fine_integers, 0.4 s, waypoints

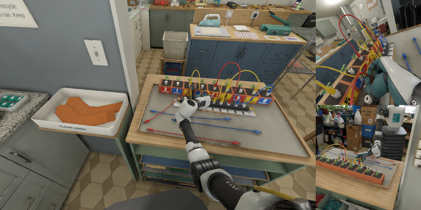R 631 -413 84, 85 -27 -44, -30 -96 1, 0, tips 18 36 106, 21 54 108, 6 43 72, -10 40 64, -22 40 58. Base. Head -12 45. Camera 80 -20 644, 68 -14 -72, -21 -98 0
63111,-41261,8422,25100,-3716,15543,0,1814,3621,10597,2075,5357,10764,631,4319,7244,-1028,4000,6390,-2158,3951,5751,0,0,0,-2072,7852

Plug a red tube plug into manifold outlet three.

63372,-41335,7333,25065,-3698,15580,0,1870,4464,10212,2048,4569,10304,655,4319,6862,-1022,3996,5966,-2072,3999,5476,-3,-16,0,-2077,7852
